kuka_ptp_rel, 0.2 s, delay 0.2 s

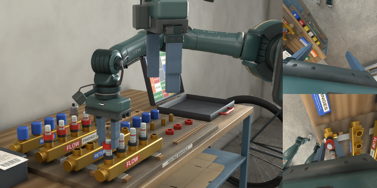R joints 99 21 -105 72 -78 81 4, 554 -113 127, 0 0 -100, 71 -71 0, 30. L joints 134 33 -119 74 -55 98 -146, 505 230 362, 0 0 -100, 0 100 0, 110. Torso joints 420. Base. Camera 660 817 480, -20 -95 -24, -98 20 0

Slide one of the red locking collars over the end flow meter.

R: PTP_REL {A1 -0.31, A2 -0.06, A3 -0.13, A4 -0.08, A5 -0.17, A6 -0.31, A7 0.00}
R: GRIP(27.3)
